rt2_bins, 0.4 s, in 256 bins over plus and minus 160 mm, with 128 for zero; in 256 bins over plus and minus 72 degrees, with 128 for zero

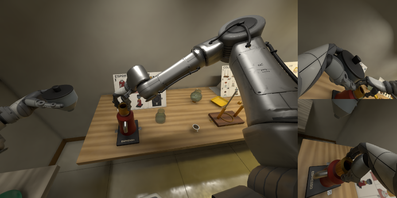R 562 34 220, 0 -1 -100, 65 76 -1, 53, tips 13 16 134, 26 84 136, 7 85 135, -11 47 60. L 563 280 338, 15 -98 -15, -99 -15 0, 98, tips 9 7 133, 25 -109 135, 7 -107 135, -11 -106 132. Base. Head -13 39. Camera 139 -17 610, 76 -17 -63, -22 -98 0

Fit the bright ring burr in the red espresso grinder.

0 129 128 128 128 127 168 162 128 131 127 128 126 128 128 126 127 128 128 128 128 129 128 128 128 128 50 127 128 128 128 128 128 128 128 128 128 128 128 128 128 128 128 128
